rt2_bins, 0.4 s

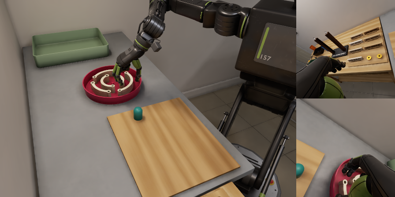R 348 -465 109, -2 2 -100, 75 -66 -3, 48, tips 14 15 125, 24 78 125, 6 78 125, -10 40 65, -21 39 58. L 401 148 280, 0 1 -100, -100 0 0, 96, tips 15 12 123, 21 -106 124, 4 -106 125, -13 -107 122, -28 -104 102. Base. Camera 935 17 610, -66 -44 -62, -57 82 2

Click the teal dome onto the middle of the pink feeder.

0 170 185 124 124 124 112 127 128 128 128 128 128 128 128 128 128 128 128 128 128 128 129 128 128 128 128 128 128 0 128 128 128 128 128 128 128 128 128 128 128 128 128 128 128 128 128 128
